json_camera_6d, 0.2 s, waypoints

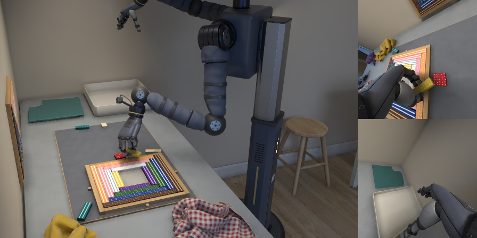R -248 -449 1936, -1 91 40, -88 -20 43, 96, tips 15 -12 123, 21 106 124, 4 106 125, -13 107 122, -28 104 102. L -191 124 1550, 14 87 48, 54 -47 70, 21, tips 15 -29 125, 23 -64 125, 6 -64 126, -10 -40 63, -21 -39 57. Base. Camera 804, 1 -91 -40
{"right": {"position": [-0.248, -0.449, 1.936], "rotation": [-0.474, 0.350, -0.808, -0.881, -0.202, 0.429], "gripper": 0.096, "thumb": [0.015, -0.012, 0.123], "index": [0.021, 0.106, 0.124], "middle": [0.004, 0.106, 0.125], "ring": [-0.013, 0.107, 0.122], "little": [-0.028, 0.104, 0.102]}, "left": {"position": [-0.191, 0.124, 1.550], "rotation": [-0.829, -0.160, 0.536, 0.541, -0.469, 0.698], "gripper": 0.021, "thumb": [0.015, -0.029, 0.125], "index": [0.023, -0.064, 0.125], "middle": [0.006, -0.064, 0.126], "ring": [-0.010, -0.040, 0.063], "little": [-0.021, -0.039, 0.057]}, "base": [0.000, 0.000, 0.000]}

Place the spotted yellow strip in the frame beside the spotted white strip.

{"right": {"position": [-0.248, -0.449, 1.936], "rotation": [-0.474, 0.350, -0.808, -0.881, -0.201, 0.429], "gripper": 0.096, "thumb": [0.015, -0.012, 0.123], "index": [0.021, 0.106, 0.124], "middle": [0.004, 0.106, 0.125], "ring": [-0.013, 0.107, 0.122], "little": [-0.028, 0.104, 0.102]}, "left": {"position": [-0.190, 0.129, 1.535], "rotation": [-0.902, -0.082, 0.423, 0.398, -0.534, 0.746], "gripper": 0.006, "thumb": [0.015, -0.032, 0.124], "index": [0.023, -0.062, 0.125], "middle": [0.006, -0.062, 0.125], "ring": [-0.010, -0.040, 0.063], "little": [-0.021, -0.039, 0.057]}, "base": [0.000, 0.000, -0.001]}
